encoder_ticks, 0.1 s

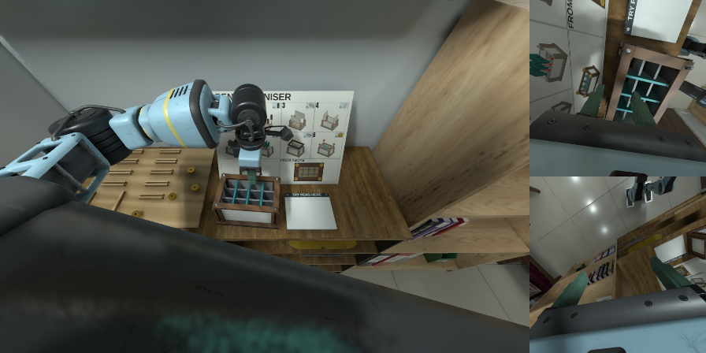R joints 18 120 29 130 -50 90 -132, 290 -321 359, 0 0 -100, 0 100 0, 110. L joints 92 34 -77 108 -102 98 -7, 446 132 125, 0 0 -100, -98 -19 0, 48. Torso joints 471. Base. Head 15 53. Camera 142 19 542, 58 15 -80, 26 -97 0
2248,3413,2377,3527,1484,3069,545,110,3095,2433,1173,3277,893,3161,1965,48,471,0,0,2048,2217,2655

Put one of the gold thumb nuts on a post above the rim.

2248,3414,2378,3527,1485,3068,546,110,3104,2493,1196,3315,920,3177,1978,48,471,0,0,2048,2217,2655
